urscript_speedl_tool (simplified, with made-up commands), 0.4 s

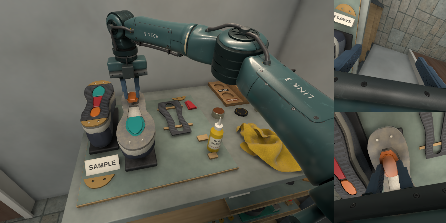R -119 294 472, 0 100 -1, 98 1 21, 27. L -408 177 216, 0 100 0, -94 0 -33, 110. Base. Head -19 38. Camera 468, 0 62 79, 100 0 0

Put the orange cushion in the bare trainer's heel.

right: speedl(in_tool([-0.001, 0.000, 0.020, 0.00, 0.02, 0.00]), a=5)
right: rq_move(204)
left: speedl(in_tool([0.000, 0.000, 0.000, 0.00, 0.00, 0.00]), a=5)
left: rq_move(0)
set_base([0.000, 0.000, 0.000])
set_head([0.00, 0.00])
